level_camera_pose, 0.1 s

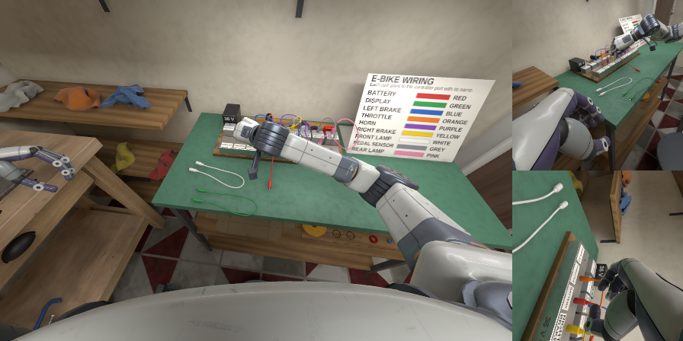R -17 420 471, 24 72 65, -91 -8 42, 13, tips 17 27 106, 17 67 108, 6 44 74, -10 40 66, -22 39 59. L -495 355 241, 50 84 -22, -61 15 -78, 24, tips 15 -28 124, 21 -66 125, 4 -66 125, -12 -67 122, -27 -69 109. Base. Camera 538, 0 79 61, 100 0 0
R496605368524572565409492542013t500500500i500500500m500500500r500500500l500500500 L376589310550584478439515422024t500500500i500500500m500500500r500500500l500500500 B500500500

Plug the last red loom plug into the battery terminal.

R497603363520587545412495547013t500499500l501500500 L376589310550584478439515422023i500500499m500501500
